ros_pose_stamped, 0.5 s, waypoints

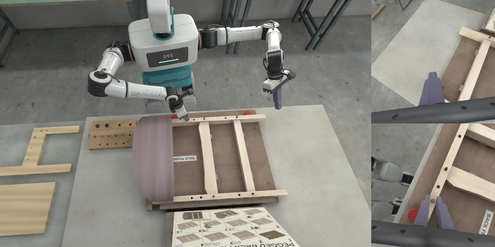R 351 45 901, -2 28 -96, 100 10 1, 17. L 483 476 1059, 45 22 -87, 45 -89 1, 0. Base. Camera 924 -89 1911, -47 11 -88, 23 97 0
right_pose: {position: {x: 0.3507, y: 0.0451, z: 0.9007}, orientation: {x: -0.664, y: -0.734, z: -0.098, w: 0.104}}
right_gripper: {position: 0.0167}
left_pose: {position: {x: 0.4827, y: 0.4759, z: 1.0594}, orientation: {x: -0.939, y: -0.225, z: -0.252, w: 0.057}}
left_gripper: {position: 0.0000}
base: {forward: 0.0000, left: 0.0000, turn_left: 0.000}

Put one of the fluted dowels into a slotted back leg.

right_pose: {position: {x: 0.3508, y: 0.0452, z: 0.9137}, orientation: {x: -0.664, y: -0.735, z: -0.094, w: 0.101}}
right_gripper: {position: 0.0244}
left_pose: {position: {x: 0.4828, y: 0.4759, z: 1.0596}, orientation: {x: -0.940, y: -0.225, z: -0.251, w: 0.057}}
left_gripper: {position: 0.0003}
